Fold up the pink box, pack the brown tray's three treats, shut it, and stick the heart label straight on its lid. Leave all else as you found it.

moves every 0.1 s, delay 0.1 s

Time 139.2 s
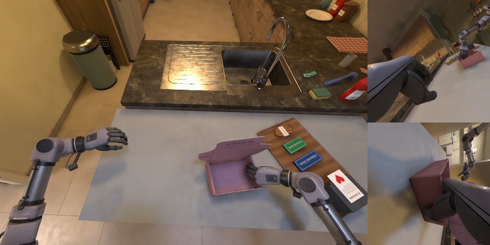C557 R583681298484576563404502474005t516540623i522560625m505559625r488557622l469562609e620625198 L432650317561577517429563468026t515474625i522433625m505433626r487432622l468432609e387629224 E500558

R503501493 B506503500
R502501494 B505503500
R502501495 B505503500
R502501495 B505502500
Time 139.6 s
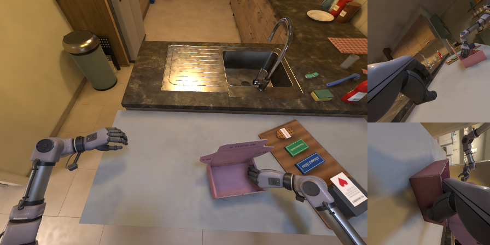C557 R584681295484576563404502474005t516540623i522560625m505559625r488557622l469562609e623621196 L432650317561577517429563468026t515474625i522433625m505433626r487432622l468432609e387629224 E500558

R501501496 B504502500
R501501497 B503502501
R501501497
B501500500
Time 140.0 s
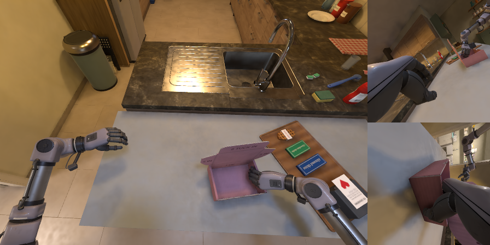C557 R585681293484576563404502474005t516540623i522560625m505558625r488557622l469562609e625618195 L432650317561577517429563468026t515474625i522433625m505433626r487432622l468432609e387629224 E500558

R500501499
R500501499
hold
hold
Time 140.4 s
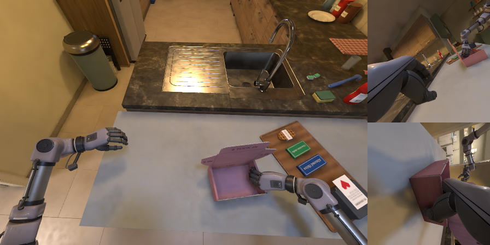C557 R586681293484576563404502474005t516540623i522560625m505558625r488557622l469562609e626617195 L432650317561577517429563468026t515474625i522433625m505433626r487432622l468432609e387629224 E500558

R504500509500499500500
R509500518500498500500
R511500523500498500500
R510500522500498500500
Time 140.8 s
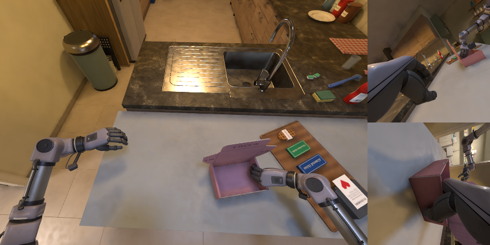C557 R588681297483576563404502472005t516540623i522560625m505559625r488557622l469562609e624620198 L432650317561577517429563468026t515474625i522433625m505433626r487432622l468432609e387629224 E500558

R510501522t500507497i500495498m500497499l500501500
R510501522500499500500
R510500521500498500500t500508497r500498499
R511500521500498499500t501510496
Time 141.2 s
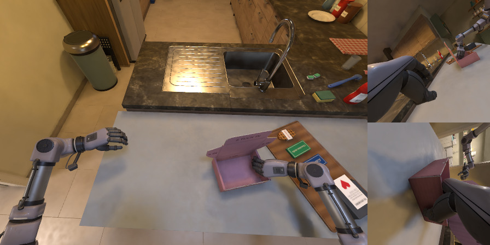C557 R592681307481576562405501469005t516539623i522560625m505559626r488557622l469562609e619626207 L432650317561577517429563468026t515474625i522433625m505433626r487432622l468432609e387629224 E500558

R511500522500498499500t501509497
R509500520500498500500t501508498i500496499
R506500512
R502500504r500499500
